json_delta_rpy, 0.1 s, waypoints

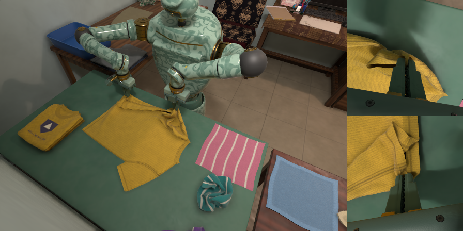R 414 -177 813, 0 0 -100, -5 -100 0, 2. L 391 115 849, 0 0 -100, 1 100 0, 3. Base. Camera 962 391 1541, -57 -29 -77, -48 87 3

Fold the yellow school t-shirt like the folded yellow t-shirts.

{"right": {"position": {"x": 9.5, "y": 1.2, "z": 7.9}, "rotation": {"roll": 0.0, "pitch": -0.4, "yaw": -8.3}, "grip": 0.05}, "left": {"position": {"x": 63.4, "y": 3.7, "z": 30.8}, "rotation": {"roll": 0.1, "pitch": 0.0, "yaw": 0.6}, "grip": 0.00}, "base": {"forward": -0.2, "left": 0.5, "turn_left": 0.0}}
